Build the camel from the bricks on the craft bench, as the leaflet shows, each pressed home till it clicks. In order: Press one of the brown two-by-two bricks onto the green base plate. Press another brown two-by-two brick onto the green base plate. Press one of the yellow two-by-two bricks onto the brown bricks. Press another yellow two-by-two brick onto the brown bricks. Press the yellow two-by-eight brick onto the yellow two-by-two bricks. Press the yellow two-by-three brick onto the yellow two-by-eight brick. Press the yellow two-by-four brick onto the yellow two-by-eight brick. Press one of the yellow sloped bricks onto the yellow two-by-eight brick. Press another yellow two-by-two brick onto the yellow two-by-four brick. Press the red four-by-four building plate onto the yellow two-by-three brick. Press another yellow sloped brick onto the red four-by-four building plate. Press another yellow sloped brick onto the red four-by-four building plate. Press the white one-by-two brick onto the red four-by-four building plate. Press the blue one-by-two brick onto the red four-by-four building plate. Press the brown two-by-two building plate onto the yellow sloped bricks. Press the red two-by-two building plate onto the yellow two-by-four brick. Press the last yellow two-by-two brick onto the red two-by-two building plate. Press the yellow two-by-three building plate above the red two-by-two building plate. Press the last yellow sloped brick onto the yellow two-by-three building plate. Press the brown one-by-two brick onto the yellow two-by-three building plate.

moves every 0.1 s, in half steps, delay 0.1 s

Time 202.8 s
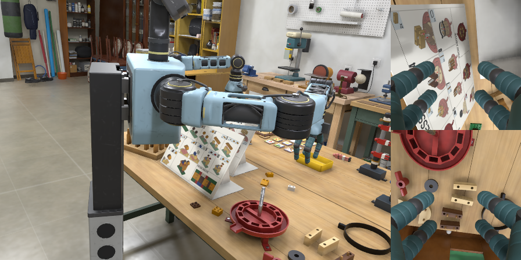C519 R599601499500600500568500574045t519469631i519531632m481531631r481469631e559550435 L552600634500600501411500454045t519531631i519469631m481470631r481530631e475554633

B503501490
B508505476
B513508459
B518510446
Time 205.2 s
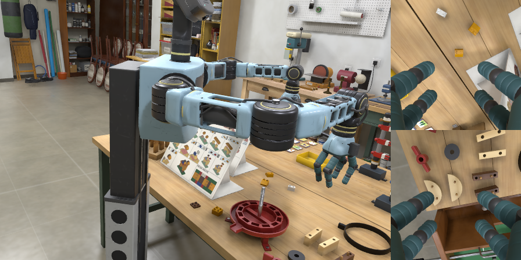C519 R605601459500600500590500544045t519469631i519531632m481531631r481469631e543550413 L611604603500600502401500490045t519531631i519469631m481470631r481530631e538554628

L485644516530500503500
L482664521536500504500
L483674523540500503500
L483676523542502502500e540554460
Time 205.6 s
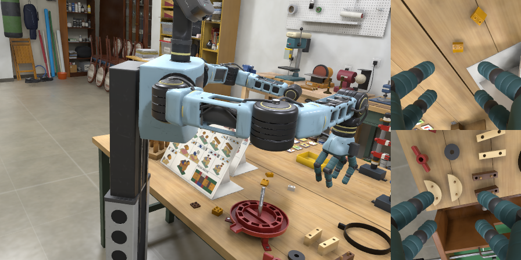C519 R605601459500600500590500544045t519469631i519531632m481531631r481469631e543550413 L609627606498598518401499489045t519531631i519469631m481470631r481530631e540559626

L484668520537502501500
L485650516533502500500
L487616513523502501500
L490582509515502501500
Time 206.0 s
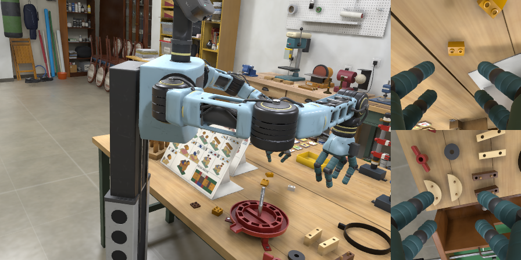C519 R605601459500600500590500544045t519469631i519531632m481531631r481469631e543550413 L607654610496593538401500490045t519531631i519469631m481470631r481530631e546568620

L493546504
L496522501504500499500
hold
hold
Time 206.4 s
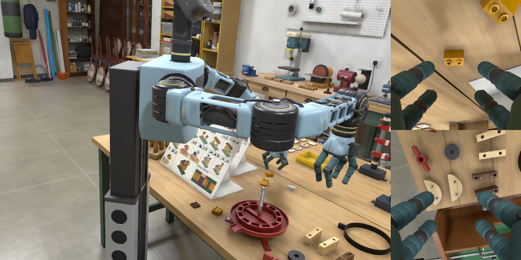C519 R605601459500600500590500544045t519469631i519531632m481531631r481469631e543550413 L606662611495591542400500490045t519531631i519469631m481470631r481530631e548573616

hold
hold
L497512521500498498500
L496528542500496498500
L494540553
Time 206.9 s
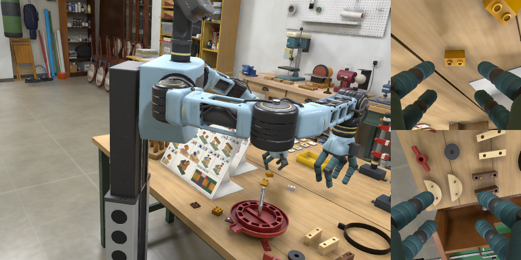C519 R605601459500600500590500544045t519469631i519531632m481531631r481469631e543550413 L606663613496591542401500489045t519531631i519469631m481470631r481530631e548574616

L493544549500496500500
L494540536
L496534526
L495526515
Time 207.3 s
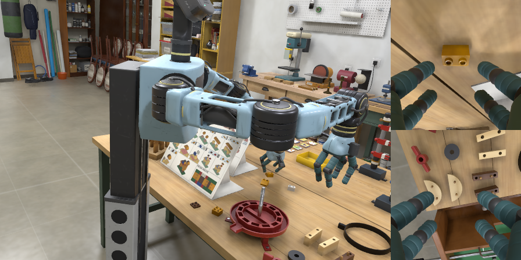C519 R605601460500600500590500544045t519469631i519531632m481531631r481469631e543550413 L606670620495591542401500487045t519531631i519469631m481470631r481530631e547576615

L496518509
L495510505
hold
hold
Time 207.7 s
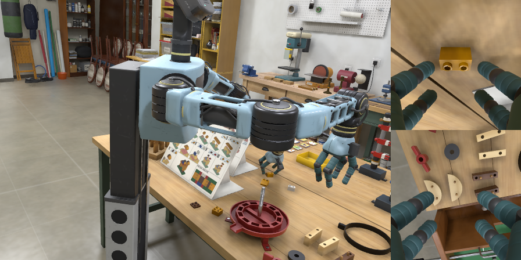C519 R605601459500600500590500544045t519469631i519531632m481531631r481469631e543550413 L605674622495591542401500487045t519531631i519469631m481470631r481530631e547578614

hold
Lt500494500i500506500m500505500r500494500
Lt500488500i500512500m500511500r500488500
L498498499t500488500i500512500m500511500
Li500508500
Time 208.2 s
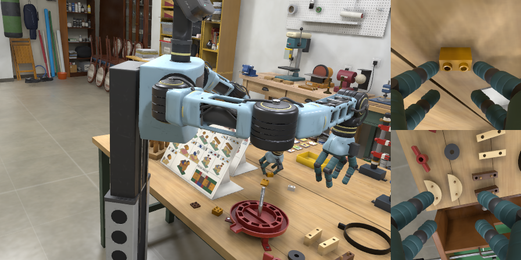C519 R605601459500600500590500544045t519469631i519531632m481531631r481469631e543550413 L605674622495591542401500487031t519523631i519476631m481476631r481524631e547579614

Lt500493498i500512496m500511497r500489497
Lt500483492i500528487m500524489r500475488
Lt500473486i500541475m500535478r500464477
Lm500529481r500471480
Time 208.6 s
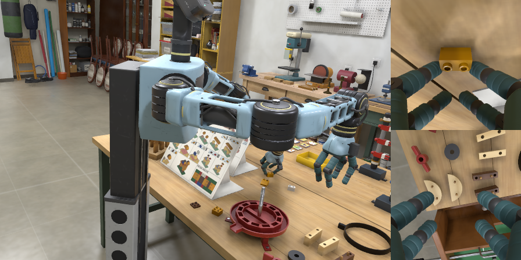C519 R605601459500600500590500544045t519469631i519531632m481531631r481469631e543550413 L605674622495591542401500487025t519520630i519479631m481493626r481506626e547579614

Lt500471486i500543473m500524484r500477484
L498498499m500523485r500477485
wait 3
L498492499
L498478499
L498442499
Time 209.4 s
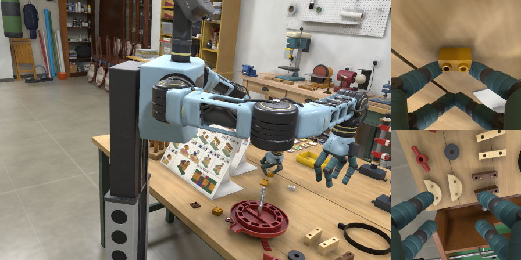C519 R605601459500600500590500544045t519469631i519531632m481531631r481469631e543550413 L605674622495591542401500487024t519520630i519479631m481494625r481504625e547579614

L498404500498500499500e485448541
L497364503491500498500
L497336505483500498500
L496320507475500498500
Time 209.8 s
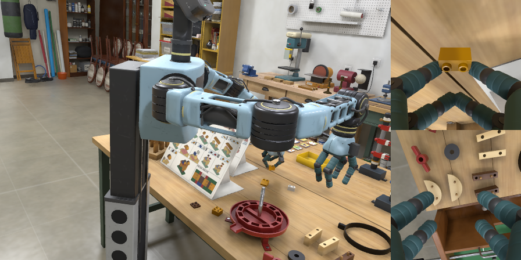C519 R605601459500600500590500544045t519469631i519531632m481531631r481469631e543550413 L606661622496591541401501488024t519520630i519479631m481494625r481504625e545572620

L495312512471500499500
L494310516467500498500
L493310524467500498500
L490312535464500496500
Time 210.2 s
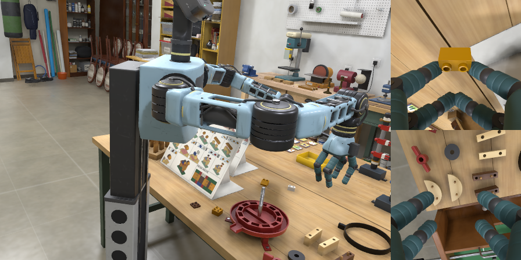C519 R605601459500600500590500544045t519469631i519531632m481531631r481469631e543550413 L605633624498596527401501487024t519520630i519479631m481494625r481504625e535560629

L487322550467500498500
L483352574470500497500
L480390595475500498500
L479440610483500498500
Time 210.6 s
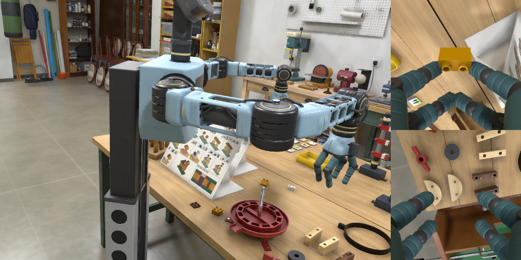C519 R605601459500600500590500544045t519469631i519531632m481531631r481469631e543550413 L604605631500600509401501487024t519519630i519479631m481494625r481504625e528554634

L480482607489500498500t499472487
L485510582
L487522550498500500500
hold
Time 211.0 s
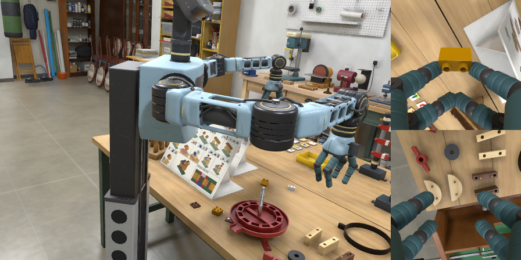C519 R605601460500600500590500544045t519469631i519531632m481531631r481469631e543550413 L601598647501600500401501487024t518520630i519479631m481494625r481504625e526552634

hold
L496502501
hold
hold
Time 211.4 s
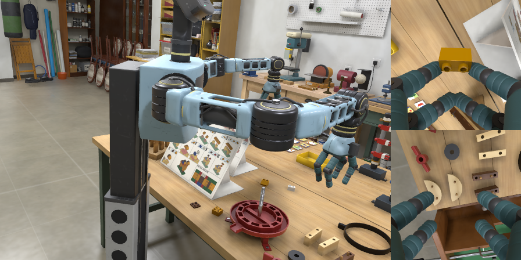C519 R605601459500600500590500544045t519469631i519531632m481531631r481469631e543550413 L601601650500600500401500487024t518520630i519479631m481494625r481504625e526553634

hold
B500501504
B500506516
B500512533
B500518549
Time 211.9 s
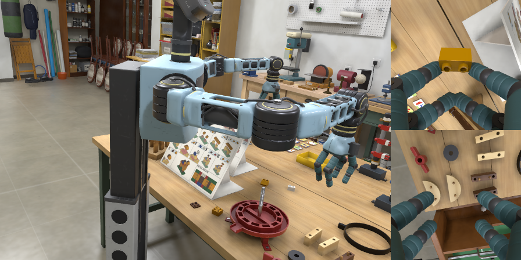C519 R606601462500600500589500545045t519469631i519531632m481531631r481469631e545550415 L598600653500600500401500486024t518520630i519479631m481494625r481504625e523553636

B500522560
B500525567
B500525567
B500523563
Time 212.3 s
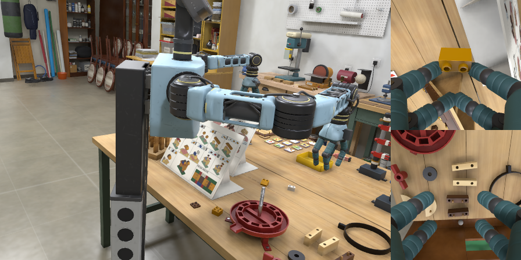C519 R613601494500600500580500560045t519469631i519531632m481531631r481469631e562550437 L574601681500600500405500469024t518520630i519479631m481494625r481504625e503553651

B500520553
B500515540
B500508523
B500503511
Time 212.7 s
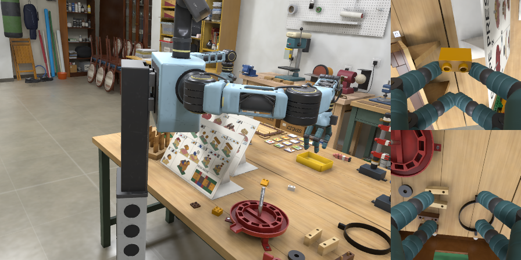C519 R615601526500600499569500572045t519469631i519531632m481531631r481469631e573550460 L546601704500600500411500454024t518520630i519479631m481494625r481504625e481553662

B502504514
B504510529
Lt501473488i499543473 B506516546
B508520559
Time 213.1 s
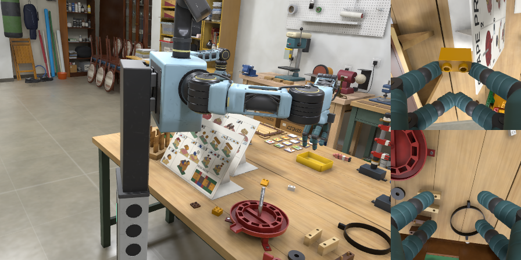C519 R616601534500600500565500576045t519469631i519531632m481531631r481469631e578550469 L537600707500600501414500449024t518520630i519479631m481494625r481504625e474553665

B509523566
B509524567
B508522563
B507519556
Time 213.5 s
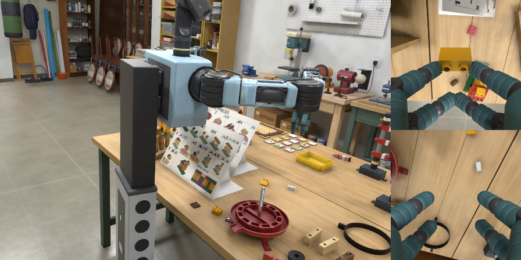C519 R614601572500600499550501587045t519469631i519531632m481531631r481469631e589550499 L503601728500600500425500434024t519520630i519479631m481494625r481504625e450553672

B505515544
B503509528
hold
hold
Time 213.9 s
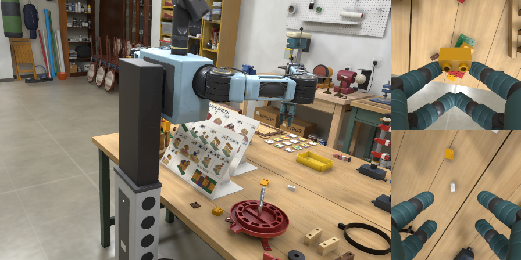C519 R607601597500600499538500593045t519469631i519531632m481531631r481469631e593550521 L477601737500600500434500424024t519520630i519479631m481494625r481504625e432553674

hold
hold
hold
R496498501 L496500501
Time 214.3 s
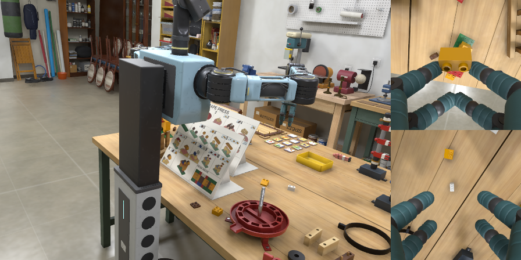C519 R608601596500600500538500593045t519469631i519531632m481531631r481469631e593550521 L478600735500600500435500424024t519520630i519479631m481494625r481504625e432553674

R501490496 L496492501
R507490488500498500500 L496486501
R521518475500484500500 L490492511502502501500
R531558466500466498500 L485506522505506505500
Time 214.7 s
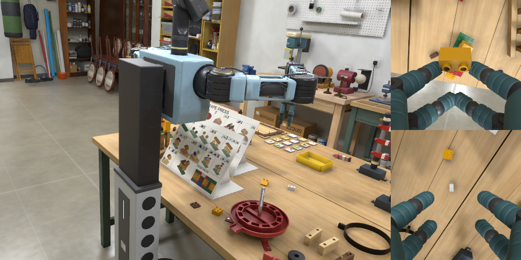C519 R608600596500600500537500593045t519469631i519531632m481531631r481469631e593550521 L477600737500600500435500424024t519520630i519479631m481494625r481504625e432553674

R534594463499440494500 L476528537508512508500
R531612466500418492500 L471550544511518512500
R527616469500404490500 L468574549518524516500
R522612472502396489500e498534474 L467592551524532521500
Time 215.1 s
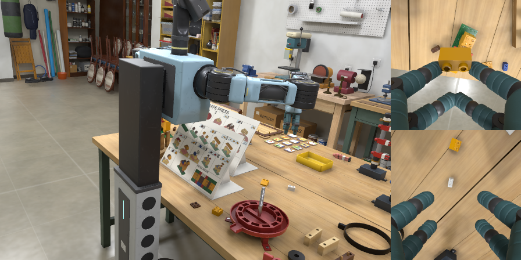C519 R613612592502600500511500599045t519469631i519531632m481531631r481469631e593555517 L474604742497600503431500428024t519520630i519479631m481494625r481504625e435554675

R520608473504394491500 L465606552530538524500
R520606473504392491500 L465612550533542525500
R522608472504392491500 L468612545534540521500
R522612472506394492500 L472608539531536517500
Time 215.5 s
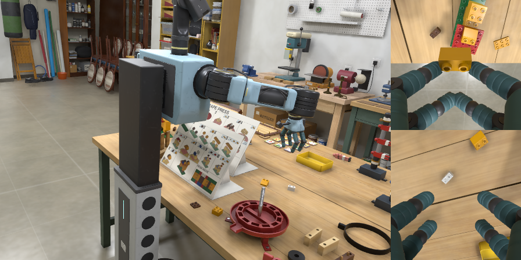C519 R617630588506600504455500589045t519469631i519531632m481531631r481469631e593561513 L468620751487597518419500442024t519520630i519479631m481494625r481504625e436557675

R523620474506400492500 L477600532526530512500
R519624477507412494500 L481590523521524509500
R514612482505438497500 L489574513514516507500
R507590488 L493556506
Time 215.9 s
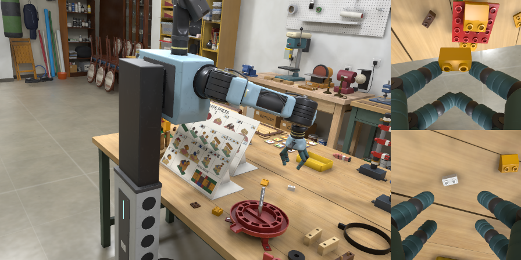C519 R621649584506599510414500552045t519469631i519531632m481531631r481469631e591569511 L464636758483592535410500457024t519520630i519479631m481494625r481504625e437561675

R502556493e494520516 L496536501
R501528494501496498500
R499508496
hold
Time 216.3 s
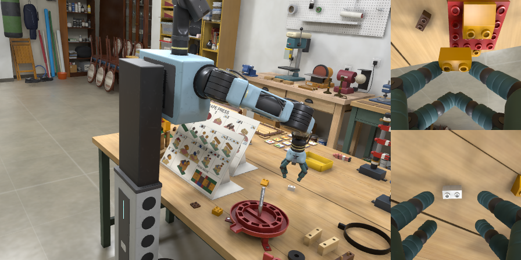C519 R622661583505599513408500538045t519469631i519531632m481531631r481469631e590573513 L463644759483591538408499461024t519520630i519479631m481494625r481504625e439564675

hold
hold
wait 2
L501496498
hold
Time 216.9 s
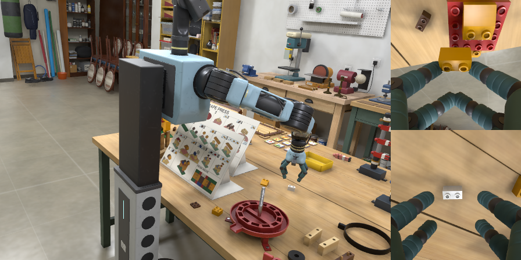C519 R622661583506599513408500538045t519469631i519531632m481531631r481469631e590573513 L463644759483591539408500461024t519520630i519479631m481494625r481504625e439565675

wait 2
R509520512 L490498492500500498500
R519542526500498500500 L478500487
R520556532 L469502483501502496500
R517558529500498500500 L467504481
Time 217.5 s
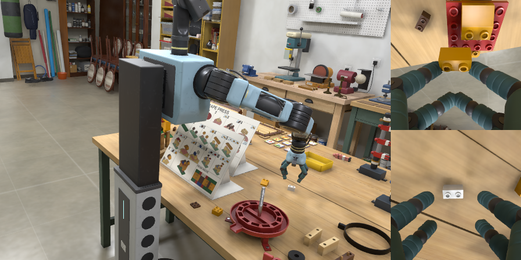C519 R623663585505599513407500538045t519469631i519531632m481531631r481469631e589575516 L462644758484591539408500461024t519520630i519479631m481494625r481504625e437564675

R510552518 L474506486
R506542509 L485508489
R502532501 L494514493
R502522501 L499518496t499474489i500543472m500523485r500478485
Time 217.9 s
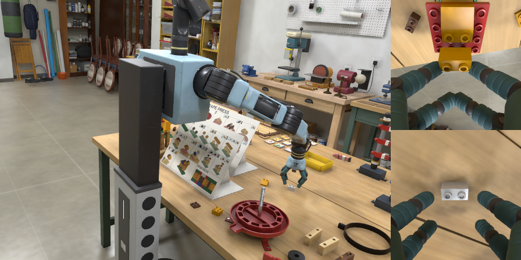C519 R625672589504599513407500537045t519469631i519531632m481531631r481469631e586581525 L458645757485591539408502461024t519520630i519479631m481494625r481504625e433562674

L499520496
R500506498 L499518496
L499514496
L501510496
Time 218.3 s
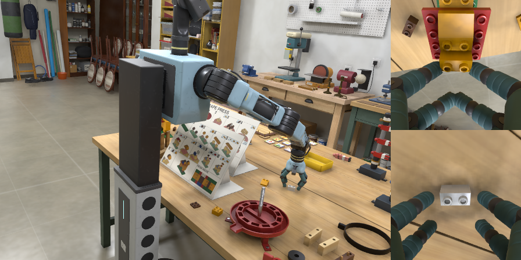C519 R626675589505599513407500537045t519469631i519531632m481531631r481469631e584582528 L458649756485591539408502461025t518520630i519479631m481494625r481504625e434564674

L501508496
L501506496
L499508496
L499510496
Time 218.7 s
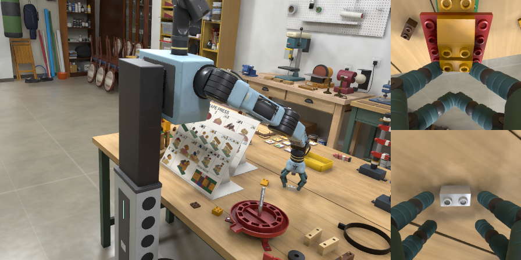C519 R626675589505599513407500537045t519469631i519531632m481531631r481469631e584582528 L458651756485591539408502461025t518520630i519479631m481494625r481504625e435565674

L499514496
L499520496
hold
hold
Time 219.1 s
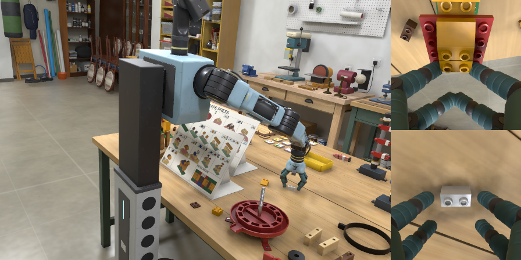C519 R626675589505599513407500537045t519469631i519531632m481531631r481469631e584582528 L458652756485591539408502461024t518520630i519479631m481494625r481504625e436566674

hold
hold
Lt501473489i499542473
hold
R499498502 Lt501472486i500541476
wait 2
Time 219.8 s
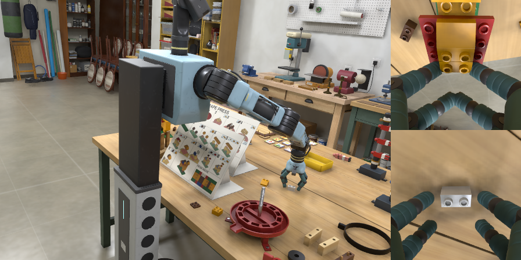C519 R626675589505599513407500537045t519469631i519531632m481531631r481469631e584583528 L458652756486591539408502461024t518520630i519479631m481494625r481504625e436566674

hold
Lt500472486i500542474m500524484r500477484
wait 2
Rt500512500i500487499m500488500r500511500 L500506498t501485495i500524491m500513493r500488493
L500500498t501500500i500501500m500500499r500499500
Rt500512500i500487500m500488500r500511501 L500498498t500502500i500498500m500498500r500502500
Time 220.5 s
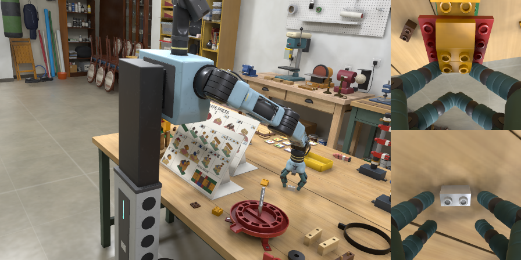C519 R626675589505599513407500537041t519471631i519529632m481529631r481471631e584583528 L458652756486591539408502461025t518520630i519479631m481494626r481504625e436566674

Rt500503499i500495499m500495499r500504499 L500496498t500504500i500496500m500496500r500504500
Rt500512495i500479492m500482492r500517493 L499488496t500510500i500491499m500486502r500516502
R499498496t500522489i500465481m500469483r500531483 L501478496t500512501i500490500m500483504r500519504
R499492496t500527486i500459475m500466478r500534479 L505462488t500507501i500495500m500483504r500518504
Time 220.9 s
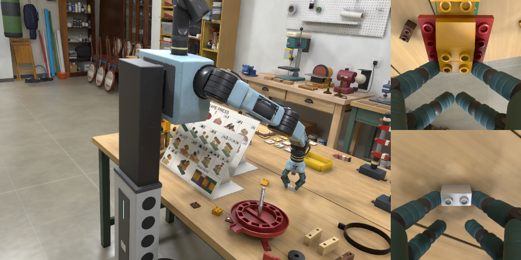C519 R626675590505599513407500537027t519479631i519522632m481516630r481483630e584582528 L458652756485591539408502461034t518525630i519474631m481489626r481510626e435565674

R499482496m500478485r500523485 L515450476t500501500m500488503r500513503
R498460499500504500500t500528486i500457473m500477485r500523485 L538440446495494497500t500498500m500492502
R496436499498510500500 L560436416491488496500r500505501
R496408501497522503500t499528487 L579438391486478493500
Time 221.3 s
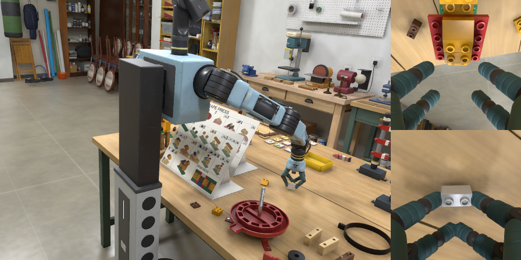C519 R626673590505599513407500537024t519480630i519521631m481504625r481494625e585581526 L461645753485591539408502461046t518531631i519469631m481472631r481528630e431561673

R496388501497530503500e526442473 L588442378482470492500
R495372503495538503500e526434479 L593444373477464489500
R495362503493544506500e521434483 L594448370474460486500
R493358506493550506500e516436490 L596448370473458484500
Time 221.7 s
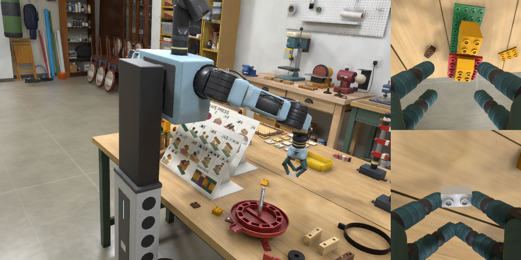C519 R625656590506599510414500550024t518480630i519521631m481504625r481494625e590573521 L474636735485595529414502448045t518530631i519469631m481470631r481530631e428557672

R493356506494552508500e515436501 L596450368475456481500
R493356506494552508500 L595452366475456479500
R495356503494552508500 L597458364476458479500
R495358503494548508500 L597464364479462480500e521500511
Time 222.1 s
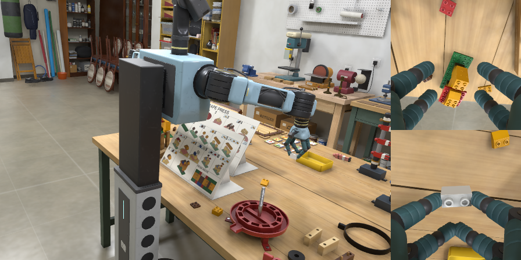C519 R624634591505600505430500572024t518480630i519521631m481504625r481494625e592562519 L489628714490599513429502429045t518530631i519469631m481470631r481530631e428556672

R495364503494544508500 L597472364483468481500
R495378503496536507500 L588486376487476487500
R497396503497530505500 L575500392490484492500
R496420501499520504500 L554510423
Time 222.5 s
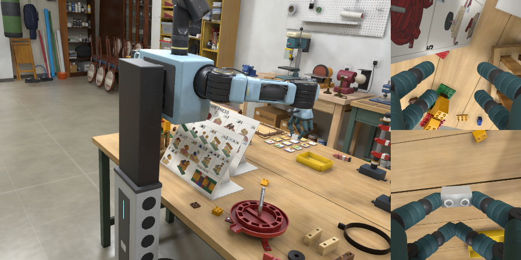C519 R624612592502600501451500587024t518480630i519521631m481504625r481494625e593554521 L505623694498600503444501417045t518530631i519469631m481470631r481530631e432557674

R496442501499514502500 L533514451497496497500
R496466499 L516512473
R498482499
hold
